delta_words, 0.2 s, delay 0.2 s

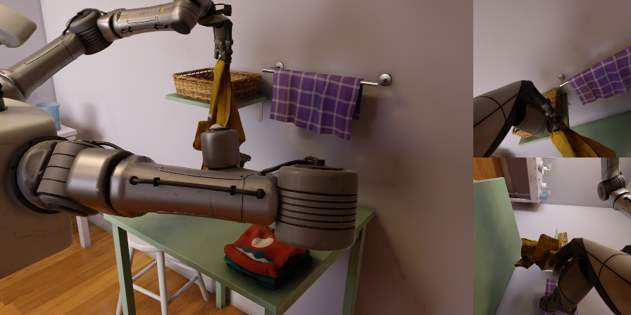R -1 364 971, 54 50 68, -67 -23 71, 59, tips 13 13 134, 25 88 135, 7 89 135, -11 89 132. L -34 148 1195, 9 97 24, -35 26 -90, 0, tips 18 -47 134, 27 -54 136, 7 -59 136, -11 -51 132. Base. Camera 662, 0 36 93, 100 0 0

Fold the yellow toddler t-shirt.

R left 6 up 4 away 3 tipaway 1 tipright 2 open 1t500500500i500500500m500500500r500500500 L right 2 away 1 ccw 2t503473487i493519491m499512494r500500500 B500500500
